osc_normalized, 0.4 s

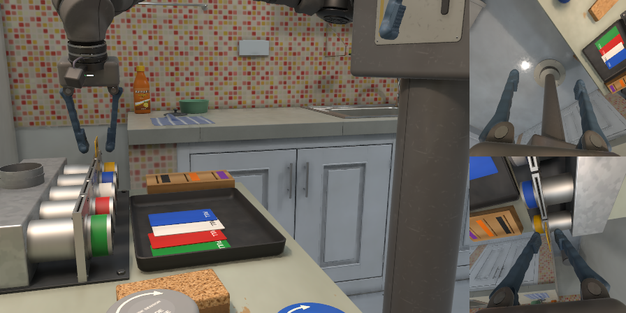R 627 -320 913, -10 -24 -97, 92 -39 0, 30. L 408 230 1101, 0 0 -100, 27 -96 0, 124. Camera 897 481 1063, -58 -78 -22, -80 60 0

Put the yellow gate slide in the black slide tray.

[0.002, 0.001, 0.004, 0.000, 0.000, 0.000, 1.00, 0.000, 0.000, 0.000, 0.000, 0.000, 0.000, -1.00]
